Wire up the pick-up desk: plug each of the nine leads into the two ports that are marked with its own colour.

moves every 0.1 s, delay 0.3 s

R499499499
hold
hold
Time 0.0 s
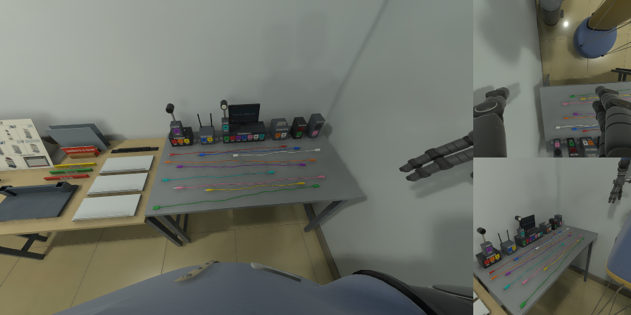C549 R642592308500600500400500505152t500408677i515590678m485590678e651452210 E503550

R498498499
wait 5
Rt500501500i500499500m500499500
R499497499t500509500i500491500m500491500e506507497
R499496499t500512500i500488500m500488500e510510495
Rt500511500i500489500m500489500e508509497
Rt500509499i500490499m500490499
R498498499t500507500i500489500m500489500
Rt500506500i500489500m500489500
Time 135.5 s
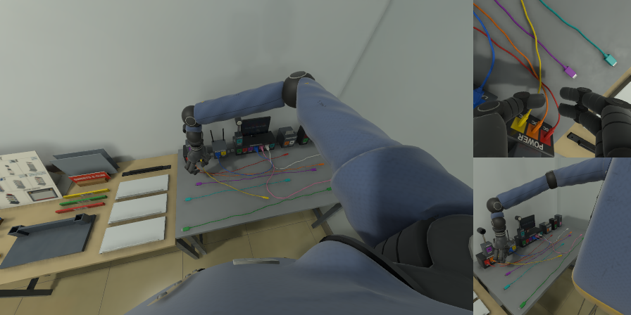C550 R445692383491600499435493425022t500477658i515522660m485521660e554571382 E488550

R500512483502467498500e487496500
R500511484502470499500e490496500
R500509487501477500500
R500505492501486500500
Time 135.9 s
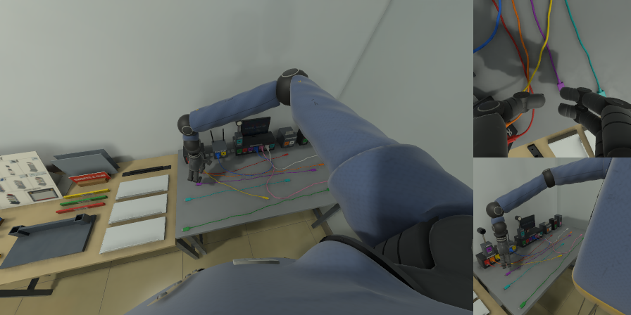C550 R445697374495600499478498402022t500477658i515522660m485521660e548569382 E488550

R499502496500493500500
hold
hold
hold
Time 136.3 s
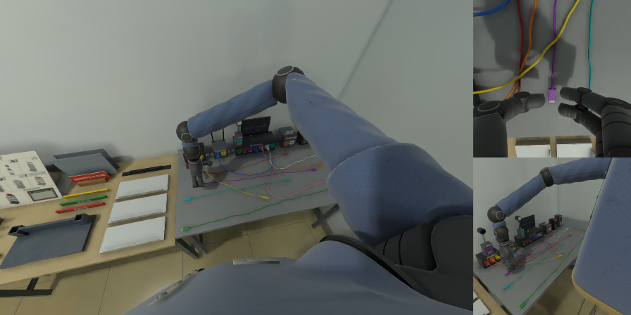C550 R445701369496600500512500401022t500477658i515522660m485521660e544567382 E488550

R500510499502500501500
R500520499504499503500
R500525499503499503500
R499521500502500502500t500504500i500496500m500496500
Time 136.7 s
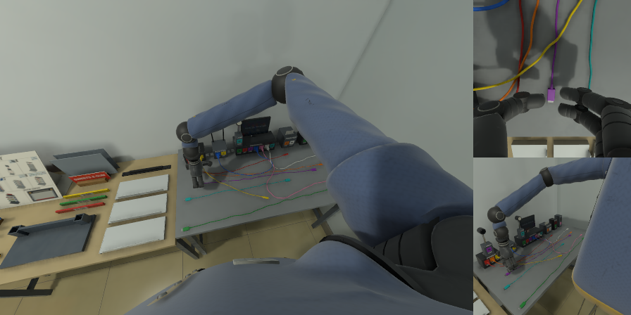C550 R445701369496600499514500401022t500477658i515522660m485521660e544567382 E488550

R499515500501500501500t500505500i500495500m500495500
R499508499
R500503498t500503500i500495500m500495500
R500502499t500498500m500501500
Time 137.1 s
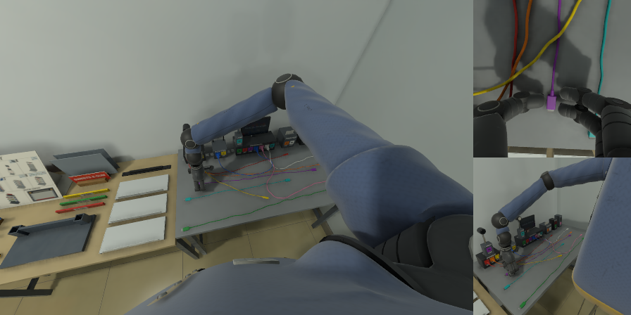C550 R445710370493600503515504401021t500478658i515521660m485521660e545574381 E488550

Ri500497501m500501500
Ri500497501
Ri500497501
Ri500497502
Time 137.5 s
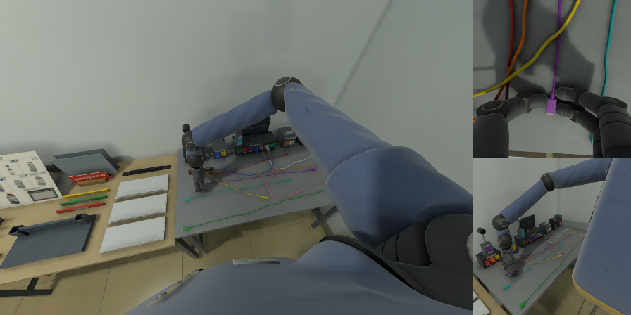C550 R445712370493600503515504401012t500481659i515515659m485516660e545575381 E488550

Ri500497502
Ri500497502
hold
Rt500501500i500502501
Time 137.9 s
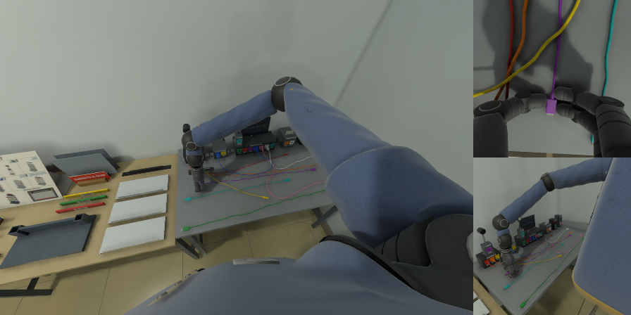C550 R444712370493600503515504401012t500480658i515512658m485518660e545575381 E488550

Rt500509496i500497498m500494497
Rt500516491i500491495m500488494
R500500499t500520488i500485492m500484491
R500497499t500519489m500484492
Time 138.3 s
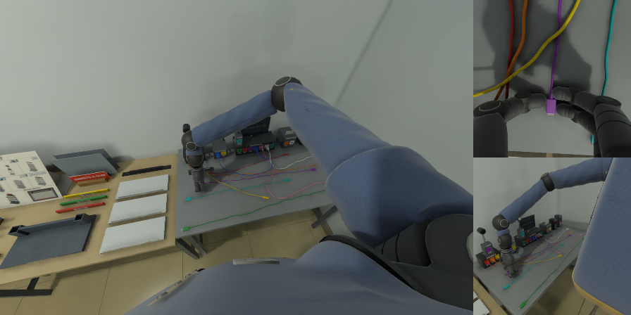C550 R445712370493600503515504401012t500479658i515509659m485518660e545575381 E488550

R500493499500501500500
R499484501500508500500t500519488i500484492m500484492
R497476503501516500500m500483491
R495471505501525500500t500520488i500483491
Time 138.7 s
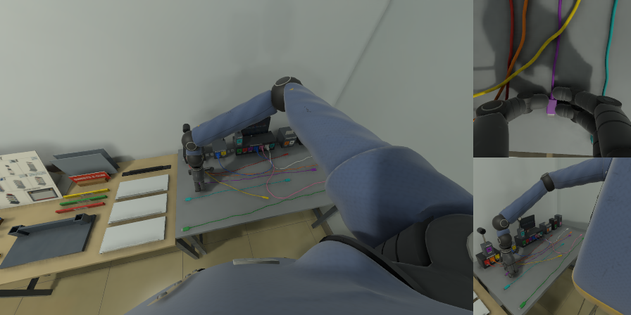C550 R445712370493600503515504401007t500483657i515510658m485516659e545575381 E488550

R495469507500532500500
R493469510500534500500e497491501
R492469513500535499500t500520487i500482489m500481491
R491471514500535499500e491488501
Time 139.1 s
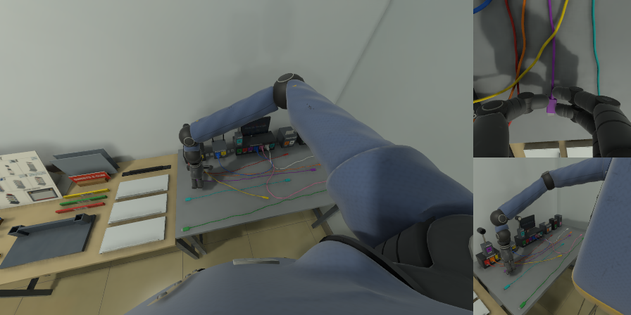C550 R444703371493600505494505400007t500484658i515509660m485516659e546573381 E488550

R491474514500535500500e486478501
R491477515500534500500t500521486i500481487e485476501
R489476517500535499500e480471499
R490480518499535499500e481477499
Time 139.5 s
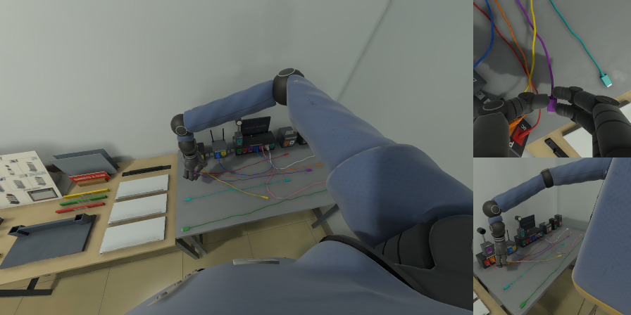C550 R441691376496600507446504416006t500484658i515509661m485516660e545568382 E488550

R489479521500534500500e480472499
R491487521500528500500
R491486526501522500500e488491499
R492496524500512500500e489499499
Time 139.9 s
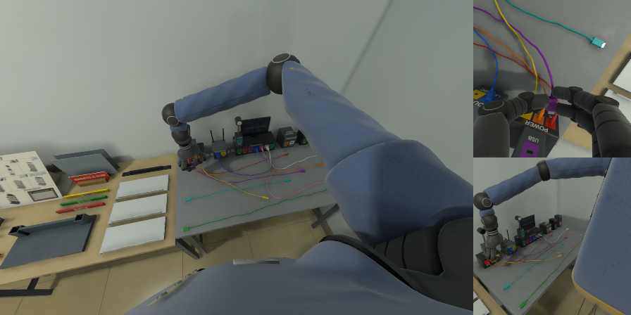C550 R437682384500600507412504452006t500484659i515509662m485516661e537557382 E488550

R492497524e488492498
R494499519e489490498
R496500511501500500500e490490498
R498499504
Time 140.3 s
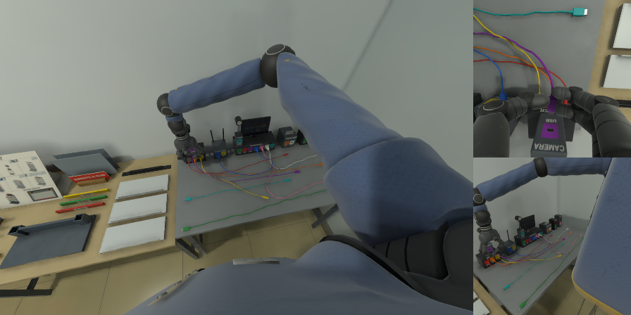C550 R434678394502600506402503482006t500484659i515509662m485516661e532552381 E488550

hold
hold
hold
hold
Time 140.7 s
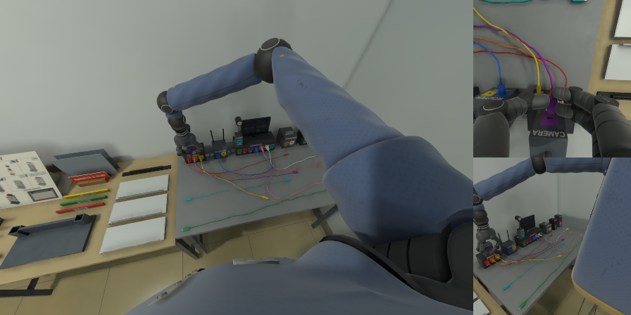C550 R433679400502600507402504482006t500484659i515509662m485516661e529548380 E488550

R500498501505499501500
R501497503509497502500
R501498504508498502500
R499499504
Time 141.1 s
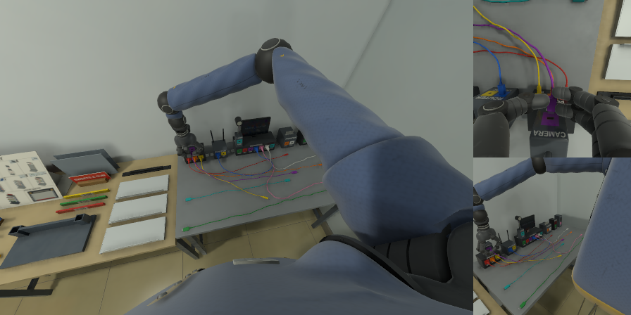C550 R433679400502600507402503482006t500484659i515509662m485516661e529548380 E488550

R498500504
R498499504
R499499503
R499499502500500500500
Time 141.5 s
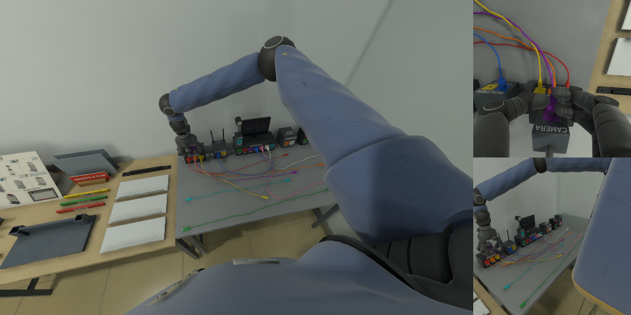C550 R433678402500599516402503480006t500484659i515509662m485516661e531547381 E488550

hold
hold
R499499503
R498498504
R498498506
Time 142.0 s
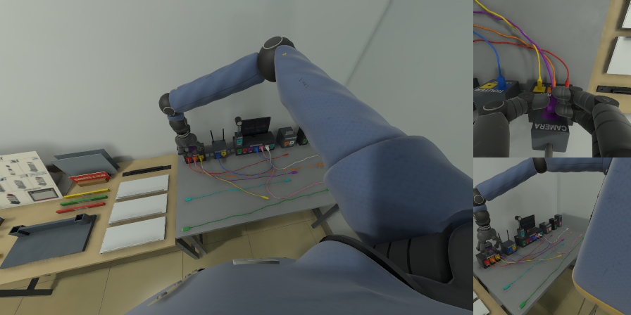C550 R433678403500599516402503480006t500484659i515509662m485516661e530547381 E488550

R498498507
R498498507
R498498508
hold
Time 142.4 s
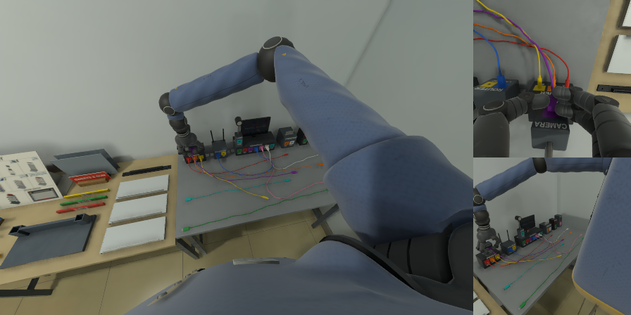C550 R433678404500599516402503480006t500484659i515509662m485516661e530547381 E488550

hold
R499498504t500519487i500484488m500482490
R499498500t500509494i500494494m500491495
R500498499t500497498i500507497m500501498
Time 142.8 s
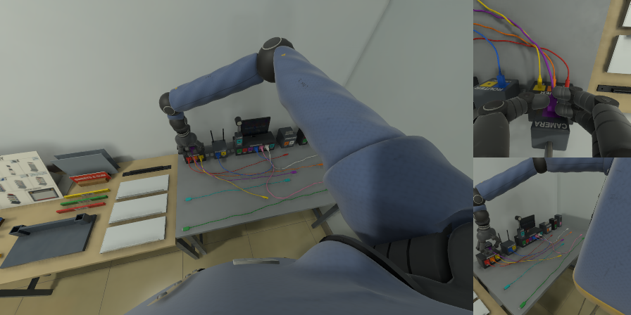C550 R432679405500599516402503480006t500484659i515509662m485516661e530548382 E488550

Rt500493500i500512498m500505499
Rt500492501i500513499m500506500
Ri500508501
R499498497t500498500m500502500
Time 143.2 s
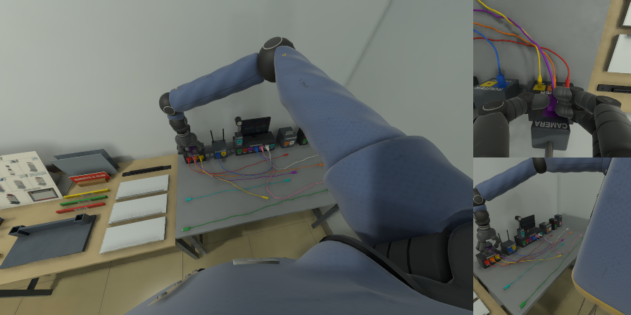C550 R433679404500599516402503480008t500484657i515512660m485517660e530548381 E488550

hold
hold
hold
R499495498
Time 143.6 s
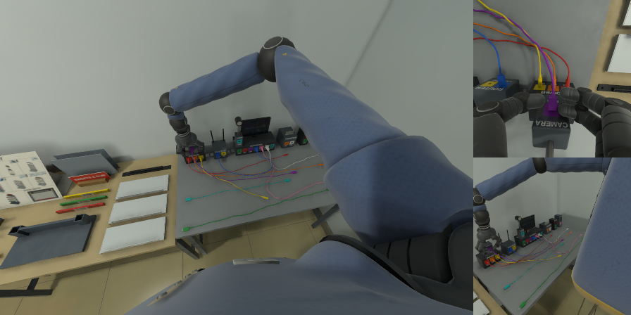C550 R433678404500599516402503480022t500477659i515522660m485522660e531547381 E488550

R500489495
R502482485
R507478474500500501500
R519479467499504501500e521486502
R534484466499508501500
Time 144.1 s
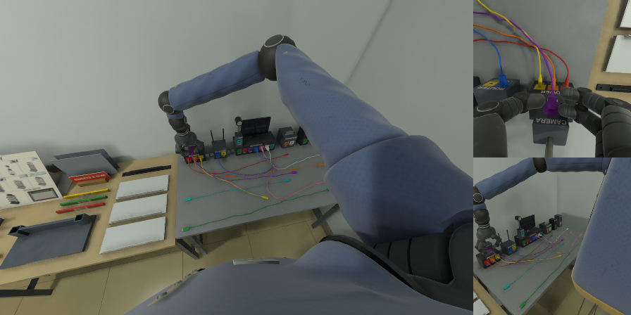C550 R433676403500599516402503480022t500477658i515522660m485521660e531546380 E488550

R549492472499513500500
R559499482498517500500
R566506491497519499500i500499500e554506502
R567510497498520499500e557508500
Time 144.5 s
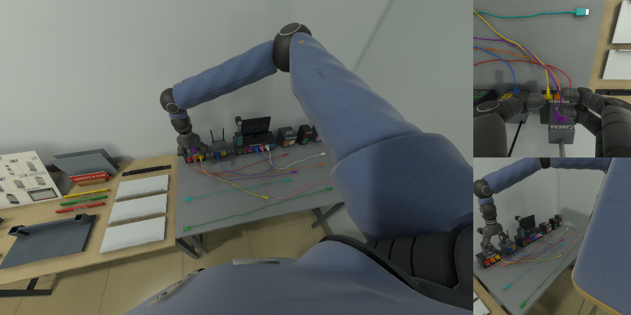C550 R443668390499599516401501487022t500477658i515522660m485521660e540540382 E488550

R567511499498520500500e558509497
R566511499498520500500e560510494
R566511500498519500500e560510492
R566512501498519500500e559510489
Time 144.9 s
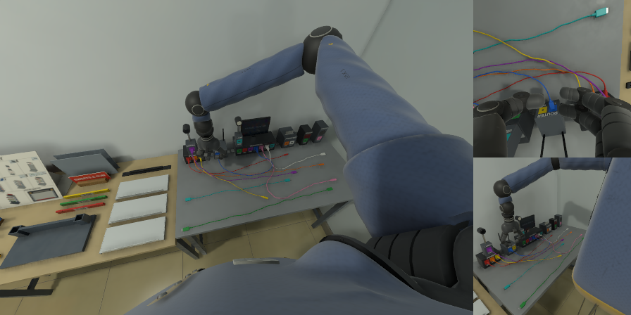C550 R469671387502599513401500515022t500477658i515521660m485521660e562542382 E488550

R566510502498519500500
R566513500498519500500
R564510501499519500500
R566511500499519500500e559509476
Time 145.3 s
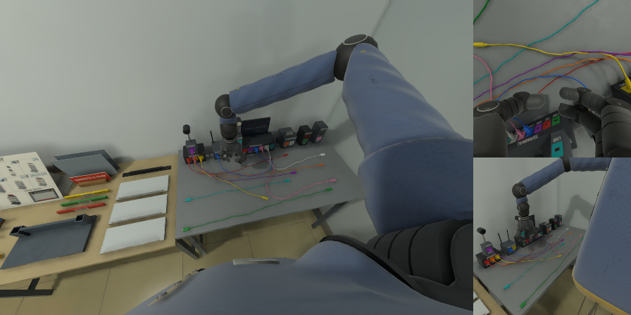C550 R497677387505599510409500541022t500477658i515521660m485521660e587546379 E488550

R565511500499519500500e559506473
R565511500499519501500e556507471
R565510501499519501500
R566512500499519501500
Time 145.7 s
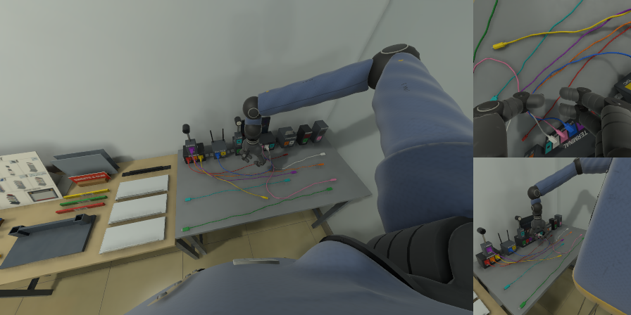C550 R524681388506600506423500564022t500477658i515521660m485521660e612549370 E488550

R566511501500519501500e552508462
R565511501500519500500e548506463
R561515500500518500500e542509464
R558519500500518501500e535511466
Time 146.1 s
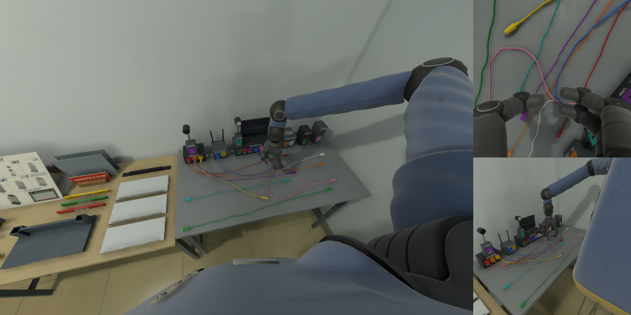C550 R552687388505600503444500583022t500477658i515521660m485521660e636553356 E488550

R547522500500516501500e527510473
R538522499500513501500
R524517499500509500500
R515510499500506500500
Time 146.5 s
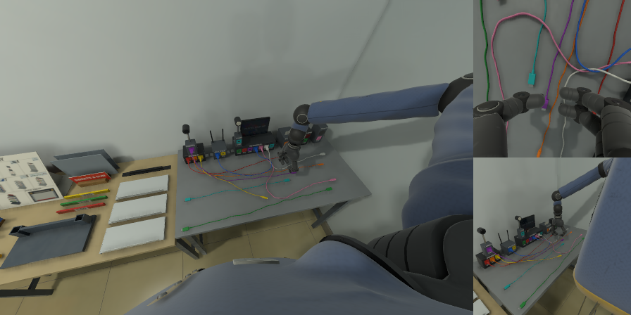C550 R577695389504600501468500595022t500477658i515521660m485521660e653556341 E488550

R505504499
R501500499
hold
hold
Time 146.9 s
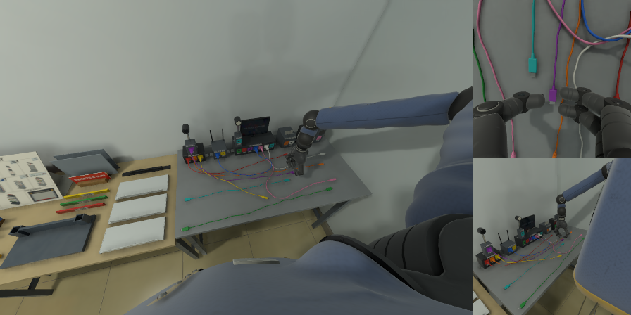C550 R586701389503600500480501598022t500477658i515521660m485521660e658559335 E488550

hold
hold
R498498499
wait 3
R502506500500500501500e504508496
